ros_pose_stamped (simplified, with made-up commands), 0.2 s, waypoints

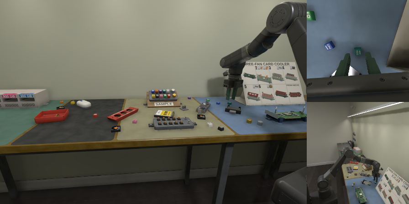R 654 -201 44, 0 0 -100, -9 -100 0, 34. Base. Camera -33 616 323, 88 -35 -31, -37 -93 1
pose: {position: {x: 0.6540, y: -0.2008, z: 0.0445}, orientation: {x: 0.999, y: -0.043, z: 0.001, w: 0.000}}
gripper: {position: 0.0340}
base: {forward: 0.0000, left: 0.0000, turn_left: 0.000}

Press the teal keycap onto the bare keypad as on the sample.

pose: {position: {x: 0.6547, y: -0.2012, z: 0.0387}, orientation: {x: 0.999, y: -0.043, z: 0.002, w: 0.001}}
